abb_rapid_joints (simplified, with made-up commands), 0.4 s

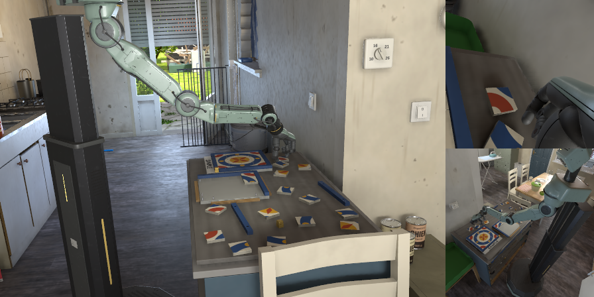R joints 42 39 46 27 -58 -49, 668 -395 51, 1 0 -100, 100 -3 1, 37, tips 20 17 137, 20 95 138, 8 52 89, -13 48 80. Torso joints 787. Base. Camera -811 -1398 617, 70 65 -27, 67 -74 -5
MoveAbsJ [41.6,38.7,46.0,27.5,-57.6,-49.0], v10, fine, tool0;
g_MoveTo 37.2;
Set_thumb [20.1,17.2,137.3];
Set_index [20.0,94.7,138.4];
Set_middle [7.8,52.4,89.3];
Set_ring [-13.1,48.0,79.5];
Set_torso [787.3];
Set_base [0.0,0.0,0.0];

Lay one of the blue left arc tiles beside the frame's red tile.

MoveAbsJ [41.5,39.4,42.4,28.3,-55.0,-50.5], v40, fine, tool0;
g_MoveTo 37.3;
Set_thumb [20.1,17.0,137.3];
Set_index [20.2,94.1,138.2];
Set_middle [7.8,52.4,89.6];
Set_ring [-13.1,48.0,79.1];
Set_base [-0.1,0.0,0.0];
